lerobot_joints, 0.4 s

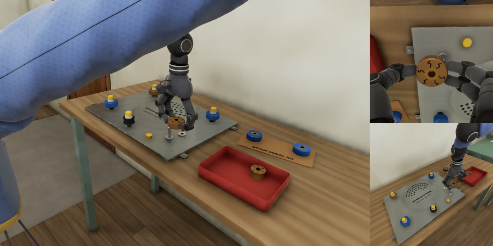R joints 129 38 -119 123 -72 23 79, 637 -183 78, 1 0 -100, -3 100 0, 49, tips 0 -37 163, 15 34 160, -15 34 160. Torso joints 515. Base. Camera 140 -768 466, 60 66 -45, 76 -65 6
{"j1.pos": 129.5, "j2.pos": 38.4, "j3.pos": -118.6, "j4.pos": 122.6, "j5.pos": -71.6, "j6.pos": 23.3, "j7.pos": 78.8, "grip.pos": 32, "thumb_x.pos": 0.0, "thumb_y.pos": -37.0, "thumb_z.pos": 162.7, "index_x.pos": 15.2, "index_y.pos": 33.9, "index_z.pos": 160.2, "middle_x.pos": -15.2, "middle_y.pos": 34.5, "middle_z.pos": 160.1, "t1.pos": 515.1, "forward.pos": 0.0, "left.pos": 0.0, "turn_left.pos": 0.0}

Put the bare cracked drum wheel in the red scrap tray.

{"j1.pos": 132.8, "j2.pos": 46.9, "j3.pos": -123.4, "j4.pos": 121.8, "j5.pos": -75.2, "j6.pos": 22.8, "j7.pos": 65.0, "grip.pos": 22, "thumb_x.pos": 0.0, "thumb_y.pos": -27.4, "thumb_z.pos": 159.7, "index_x.pos": 15.2, "index_y.pos": 27.6, "index_z.pos": 158.7, "middle_x.pos": -15.2, "middle_y.pos": 27.2, "middle_z.pos": 157.9, "t1.pos": 515.0, "forward.pos": 0.1, "left.pos": 0.2, "turn_left.pos": 0.0}
